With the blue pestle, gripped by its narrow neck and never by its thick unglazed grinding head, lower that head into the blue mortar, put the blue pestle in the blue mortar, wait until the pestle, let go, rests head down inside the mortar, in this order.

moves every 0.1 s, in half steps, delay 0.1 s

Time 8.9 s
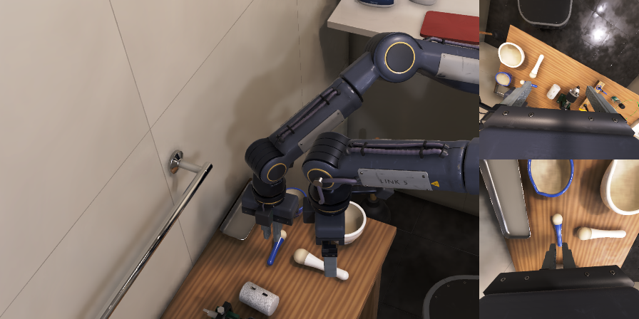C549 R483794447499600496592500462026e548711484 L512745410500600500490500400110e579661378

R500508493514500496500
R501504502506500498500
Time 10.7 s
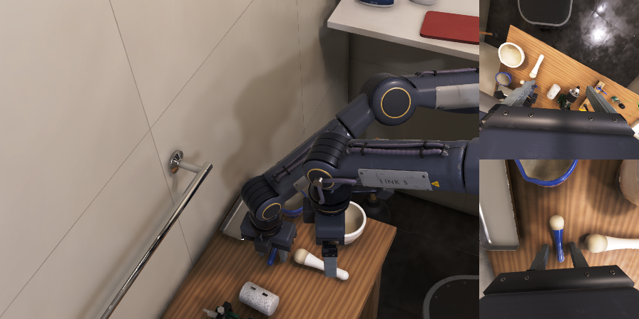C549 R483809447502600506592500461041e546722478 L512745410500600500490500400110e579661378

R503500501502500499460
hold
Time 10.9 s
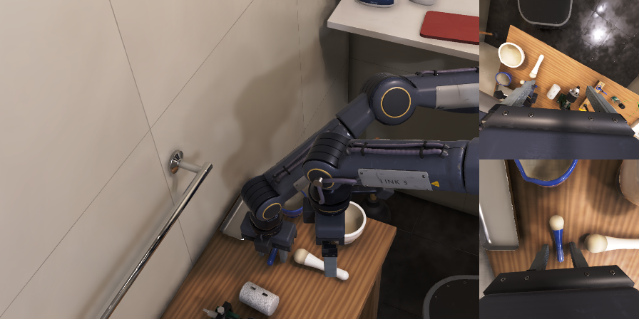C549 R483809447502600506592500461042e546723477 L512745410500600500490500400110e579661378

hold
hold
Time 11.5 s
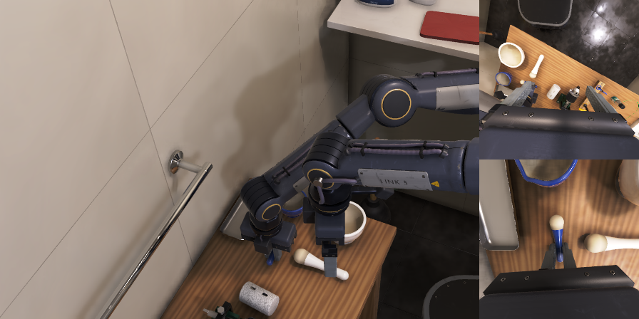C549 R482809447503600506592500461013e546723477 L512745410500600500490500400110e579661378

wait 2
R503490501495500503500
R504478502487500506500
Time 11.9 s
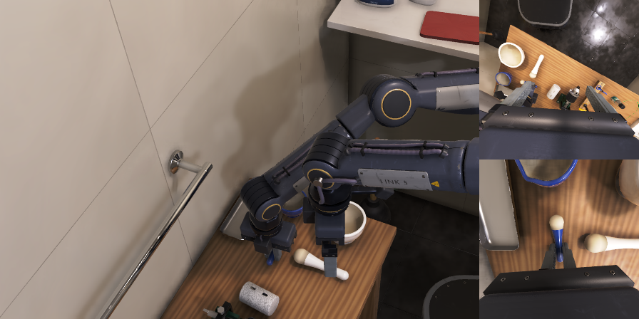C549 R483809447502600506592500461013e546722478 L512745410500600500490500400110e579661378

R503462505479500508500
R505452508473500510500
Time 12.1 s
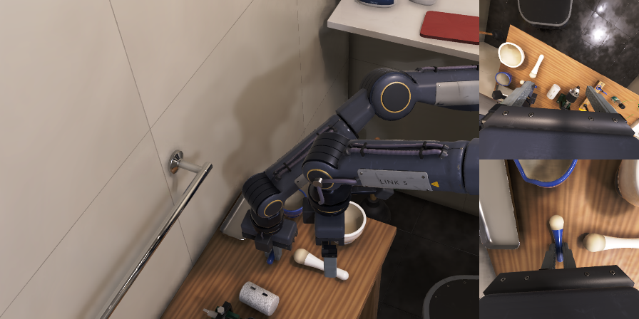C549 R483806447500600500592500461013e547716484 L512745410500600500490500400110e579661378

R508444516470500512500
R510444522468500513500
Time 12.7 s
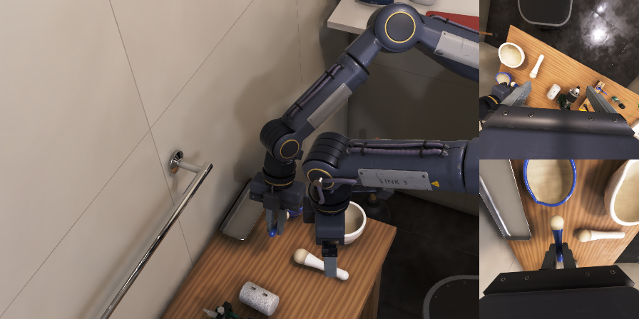C549 R486791454485593466592501461013e556701514 L512745410500600500490500400110e579661378

R518470543466500514500
R521474544467498512500
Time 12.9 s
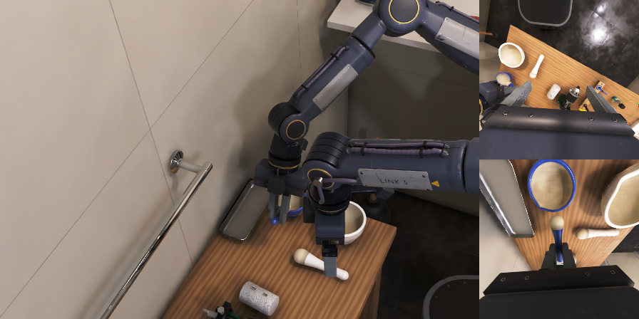C549 R487787459480587456592501461013e560701525 L512745410500600500490500400110e579661378

R519480545469498510500e542542599
R516488537471500511500
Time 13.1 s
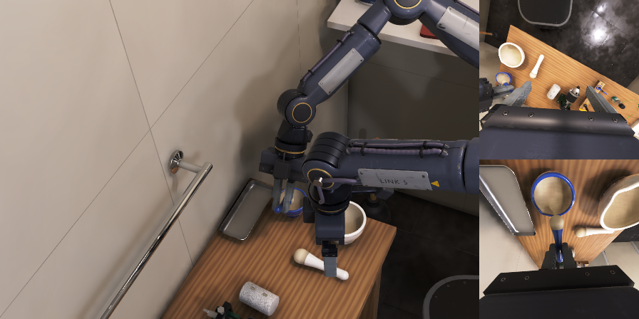C549 R489784464477580445592500461013e565705535 L512745410500600500490500400110e579661378

R513498527478500510500
R507502515487500506500
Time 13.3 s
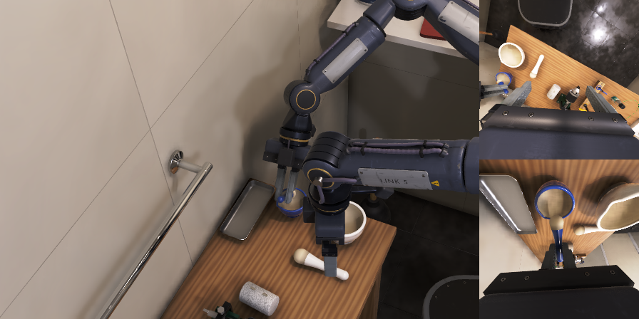C549 R491784468473574438592500461013e568709542 L512745410500600500490500400110e579661378

R503504505
R503500501498500501500
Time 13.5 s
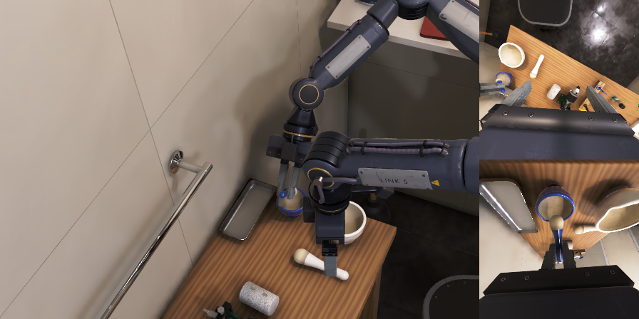C549 R491784469472571435592500461013e569711544 L512745410500600500490500400110e579661378

hold
hold
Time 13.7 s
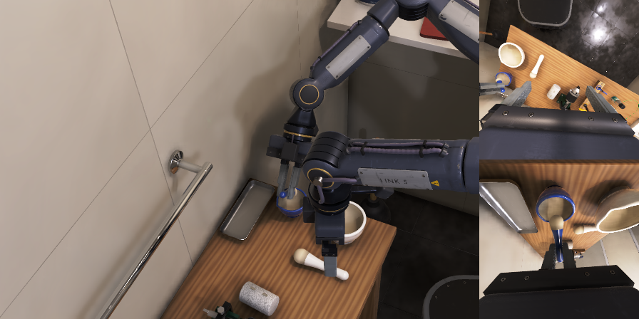C549 R491784469472570435592500461013e569711545 L512745410500600500490500400110e579661378

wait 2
R501500497
hold
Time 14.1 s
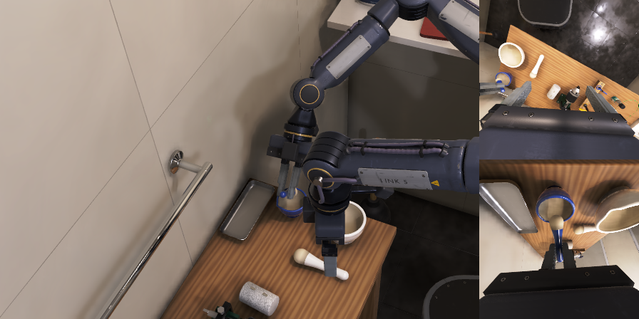C549 R491784469472570435592500461013e569712544 L512745410500600500490500400110e579661378

R501498497
hold
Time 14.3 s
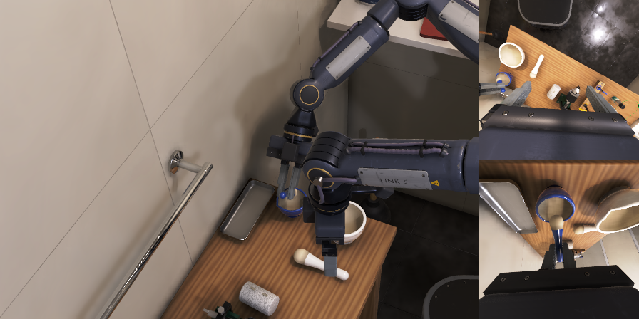C549 R491785469472570435592500461013e569712544 L512745410500600500490500400110e579661378

hold
hold
R503506501
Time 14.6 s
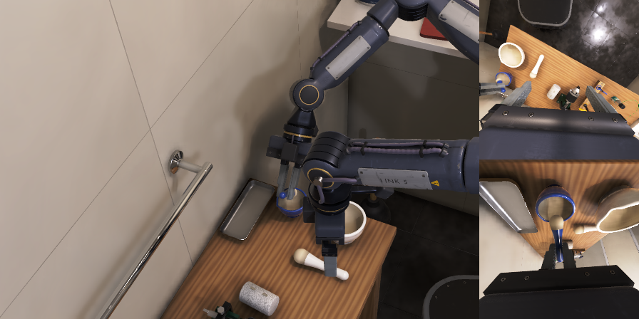C549 R491784468472570435592500461013e569712544 L512745410500600500490500400110e579661378

R503516501
R503528501
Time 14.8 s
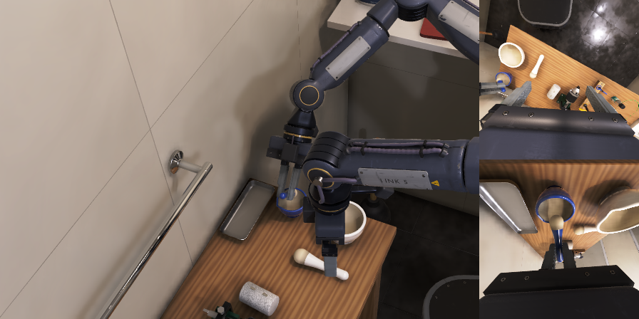C549 R491786469472570435592500461013e569713544 L512745410500600500490500400110e579661378

R500534500
R500530500
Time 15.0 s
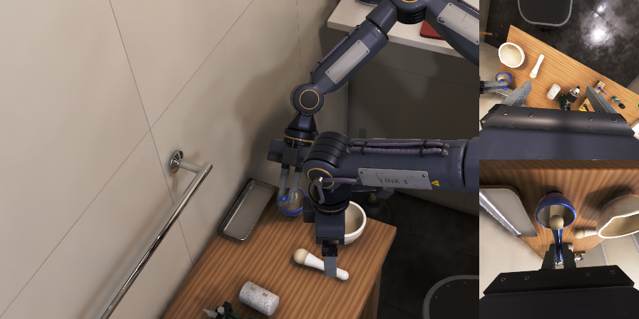C549 R491790469472570435592500461013e568715544 L512745410500600500490500400110e579661378

R502524499
R503518498
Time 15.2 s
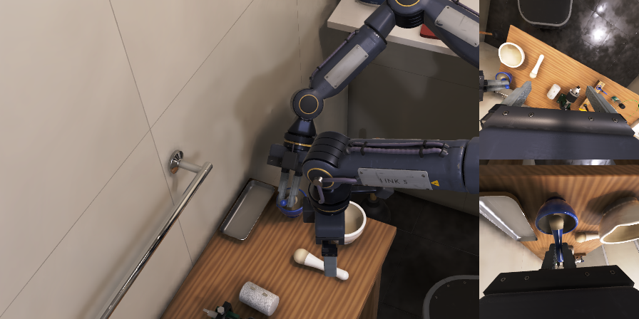C549 R491793469472570435592500461013e567717544 L512745410500600500490500400110e579661378

R503516498
R502512499
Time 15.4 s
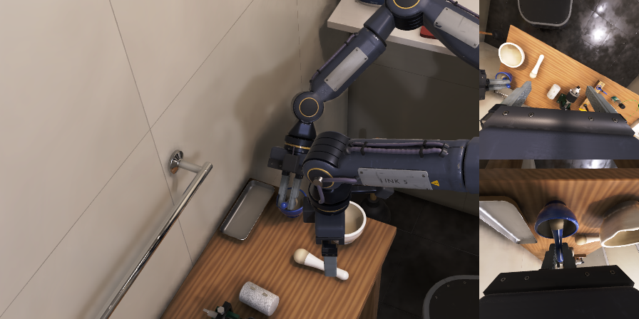C549 R491795468472570435592500461013e567718544 L512745410500600500490500400110e579661378

R501506502
R501502502
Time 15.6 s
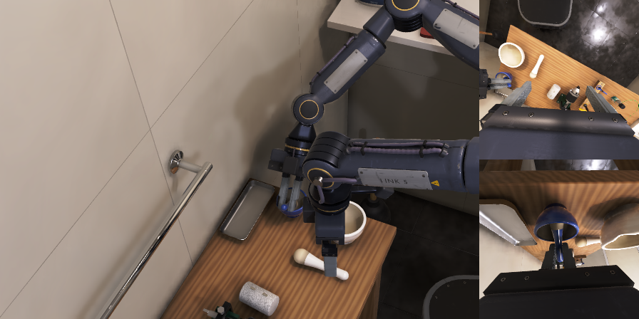C549 R491796469472570435592500461013e567719544 L512745410500600500490500400110e579661378

R502500499
hold
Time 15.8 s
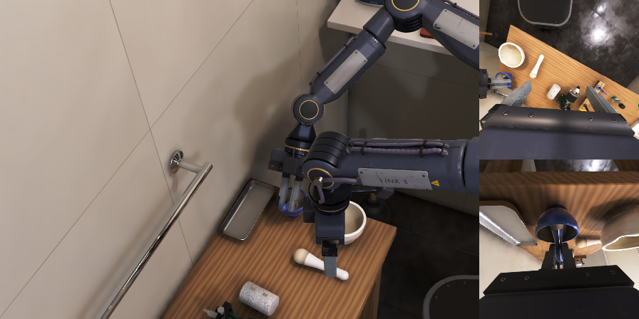C549 R491796469472570435592500461013e567719544 L512745410500600500490500400110e579661378

hold
R502498499500500500521
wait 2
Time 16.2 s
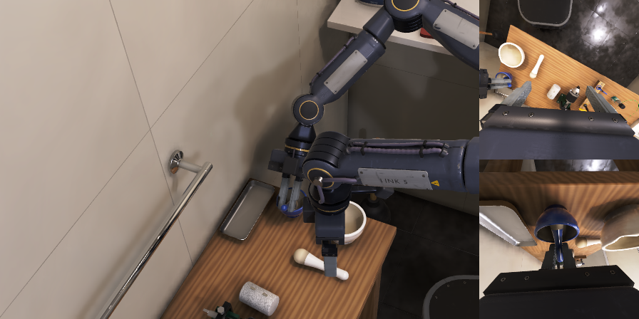C549 R491796469472570435592500461013e567719544 L512745410500600500490500400110e579661378

hold
hold
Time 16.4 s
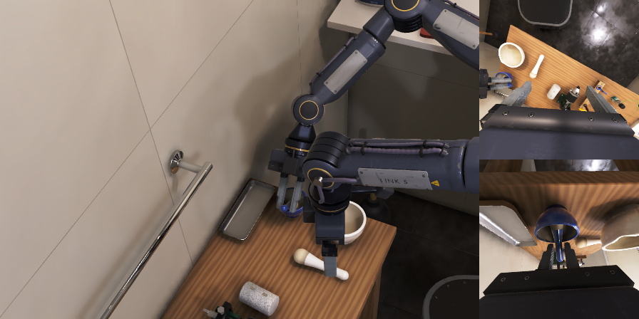C549 R491796469472570435592500461034e567719544 L512745410500600500490500400110e579661378

hold
R503496501
R504488507
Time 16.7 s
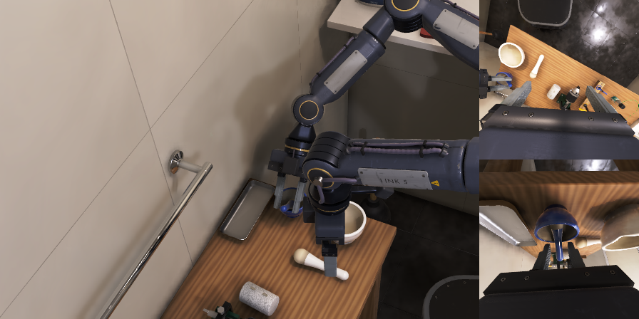C549 R491796469472570435592500461034e567719544 L512745410500600500490500400110e579661378

R508476512500500500514
R511458521
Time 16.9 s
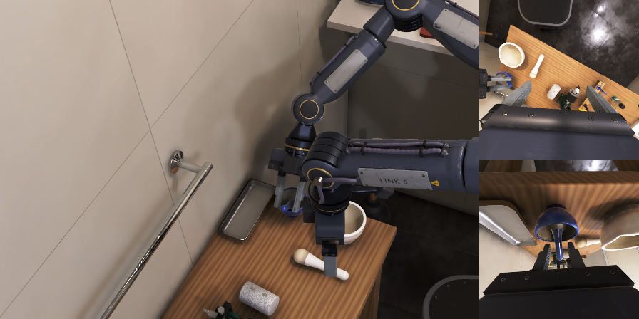C549 R492795470472570435592500461034e568718545 L512745410500600500490500400110e579661378

R514442526500500500532
R515430531
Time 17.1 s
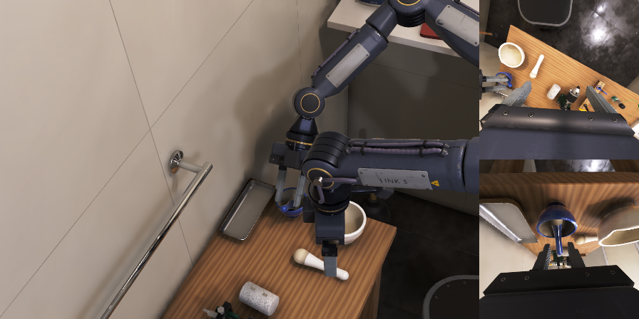C549 R493790472472570435592500461041e571713547 L512745410500600500490500400110e579661378

R515430531500500500522
R514434529
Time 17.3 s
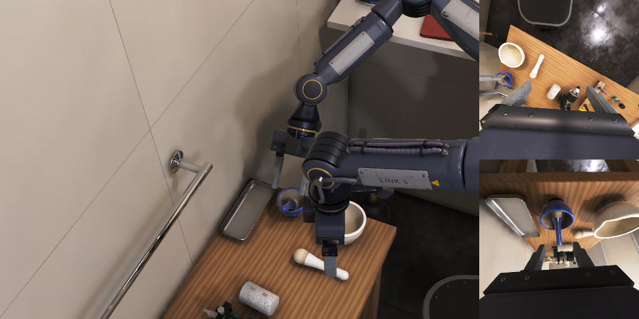C549 R494782476472571435592500461069e575708549 L512745410500600500490500400110e579661378

R512444523
R508458516
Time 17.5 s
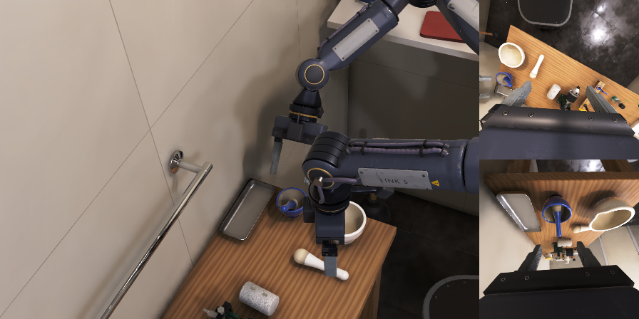C549 R496775479472571435592500461070e578705550 L512745410500600500490500400110e579661378

R506472510
R505486504
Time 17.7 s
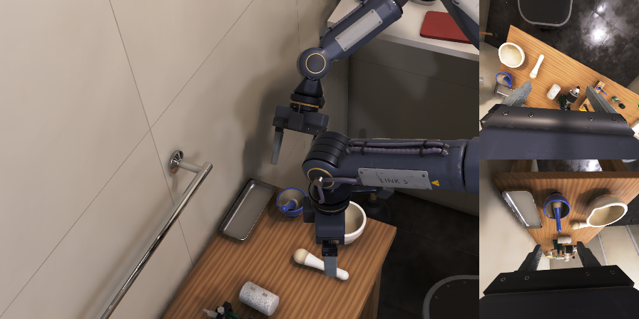C549 R496771480472571435592500461070e580703550 L512745410500600500490500400110e579661378

hold
R502498499
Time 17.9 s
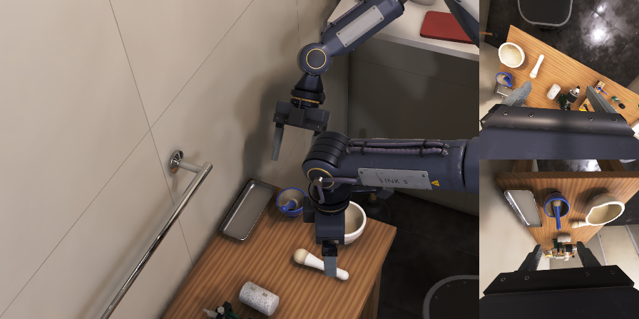C549 R497771481472570435592500461070e580703550 L512745410500600500490500400110e579661378

hold
hold
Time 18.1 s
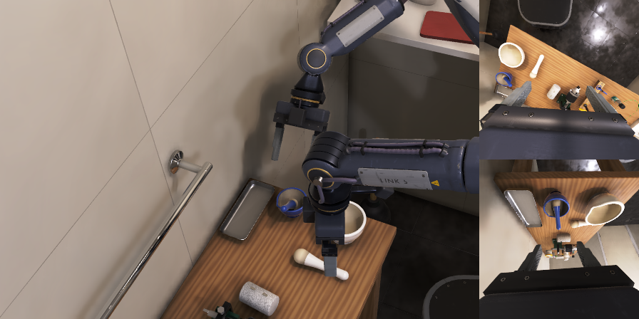C549 R497770481472570435592500461070e580703550 L512745410500600500490500400110e579661378

hold
hold
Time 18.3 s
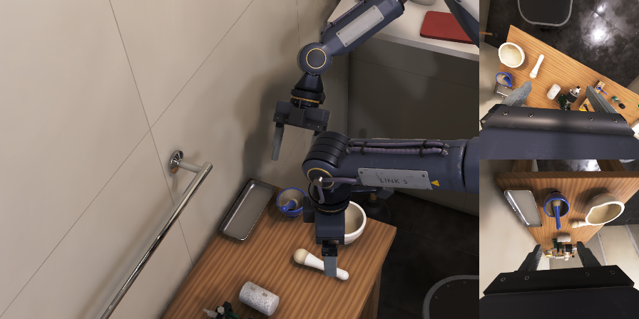C549 R497770481472570435592500461070e580703550 L512745410500600500490500400110e579661378

hold
hold
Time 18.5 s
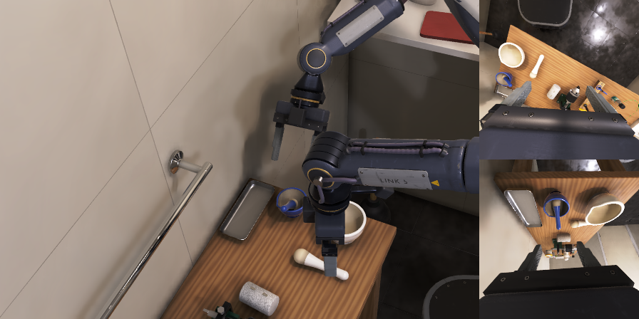C549 R497770481472570435592500461070e580703550 L512745410500600500490500400110e579661378

hold
hold
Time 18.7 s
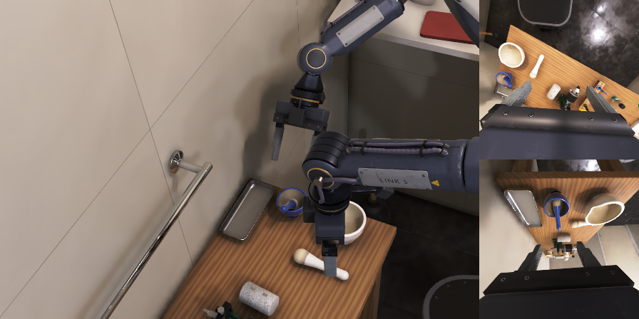C549 R497770481472570435592500461070e580703550 L512745410500600500490500400110e579661378

hold
hold
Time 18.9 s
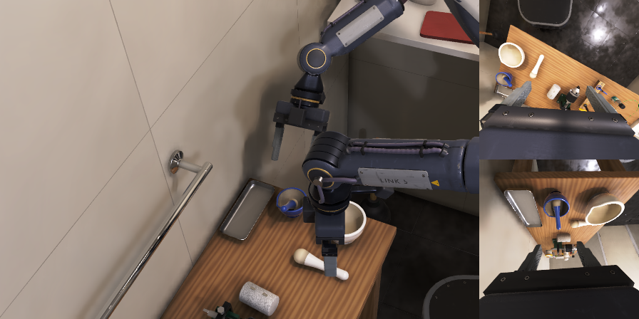C549 R497770481472570435592500461070e580703550 L512745410500600500490500400110e579661378

hold
hold
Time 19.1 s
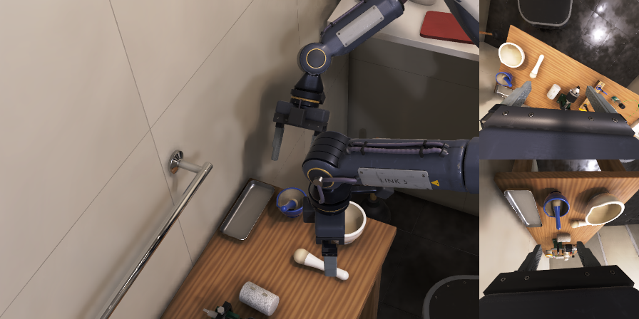C549 R497771481472570435592500461070e580703550 L512745410500600500490500400110e579661378

hold
hold
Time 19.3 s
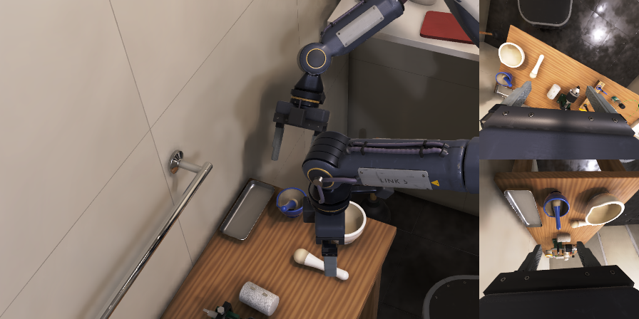C549 R497771481472570435592500461070e580703550 L512745410500600500490500400110e579661378

hold
hold
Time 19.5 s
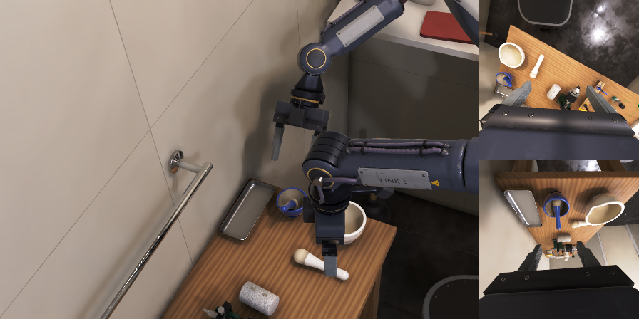C549 R497770481472570435592500461070e580703550 L512745410500600500490500400110e579661378

hold
hold
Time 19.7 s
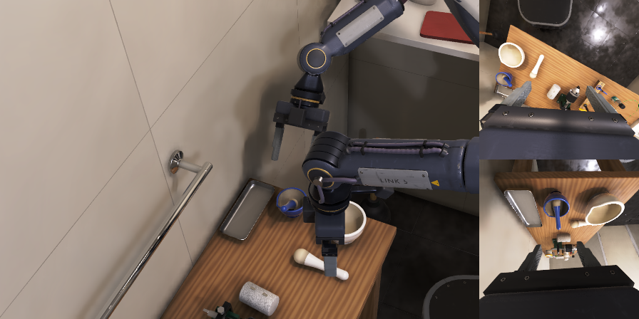C549 R497770481472570435592500461070e580703550 L512745410500600500490500400110e579661378

hold
hold
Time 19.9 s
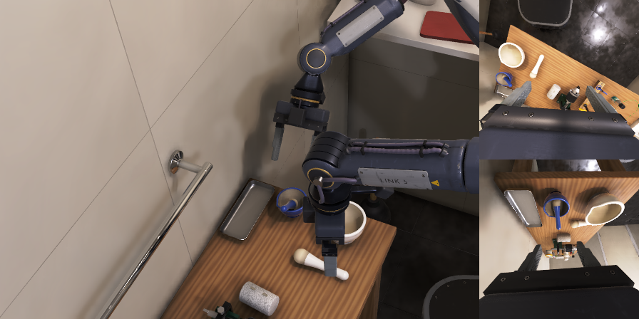C549 R497770481472570435592500461070e580703550 L512745410500600500490500400110e579661378

hold
hold
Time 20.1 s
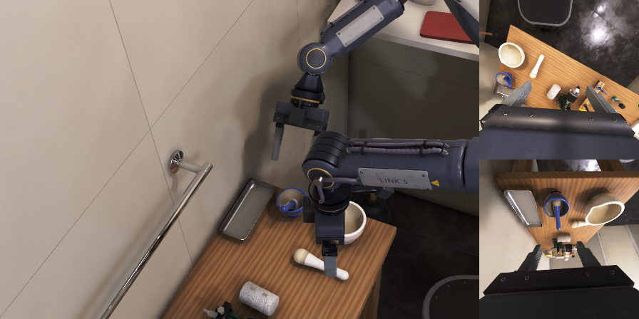C549 R497770481472570435592500461070e580703550 L512745410500600500490500400110e579661378

hold
hold
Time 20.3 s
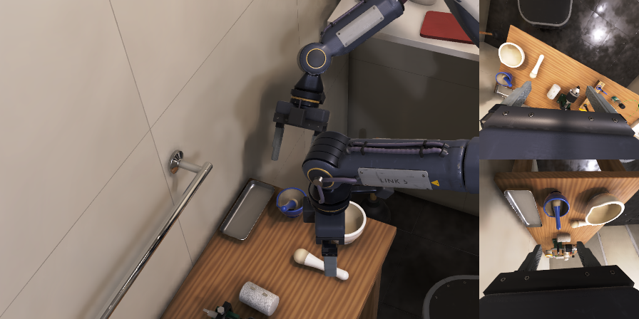C549 R497770481472570435592500461070e580703550 L512745410500600500490500400110e579661378

hold
hold
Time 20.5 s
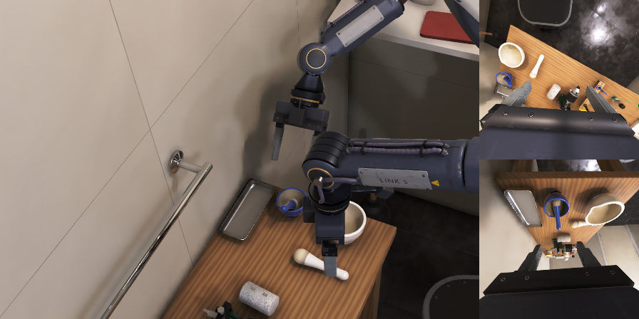C549 R497770481472570435592500461070e580703550 L512745410500600500490500400110e579661378

hold
hold
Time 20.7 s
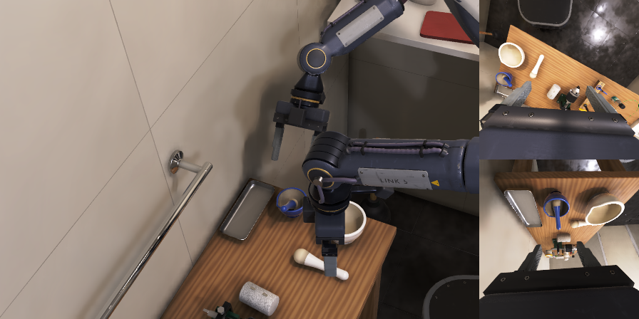C549 R497770481472570435592500461070e580703550 L512745410500600500490500400110e579661378

hold
hold
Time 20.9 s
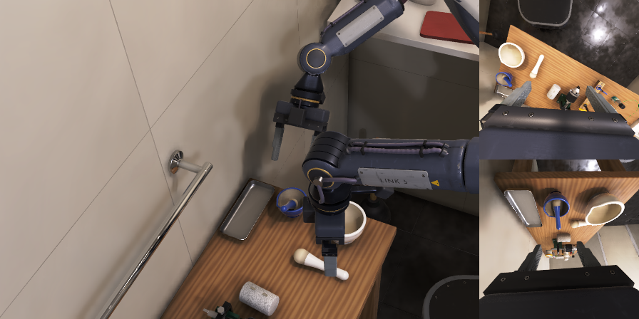C549 R497770481472570435592500461070e580703550 L512745410500600500490500400110e579661378

done
